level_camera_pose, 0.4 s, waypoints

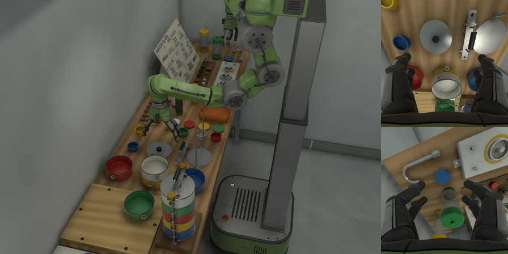R 231 1094 2163, 0 100 -1, -53 -1 -85, 75, tips 18 -45 147, 18 46 147, -18 46 147, -18 -47 147. L -132 1083 1278, 0 100 0, 97 0 -26, 126, tips 19 74 147, 18 -74 147, -18 -74 147, -18 74 147. Base. Camera 1224, 0 63 77, 100 1 0
R558773791500600499447499415075t500500500i500500500m500500500r500500500 L467771570500600500597500474126t500500500i500500500m500500500r500500500 B500500500

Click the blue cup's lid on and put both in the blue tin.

R559792792500600500430500428068t500500499i500498500m500498500r500503500 Li500501500
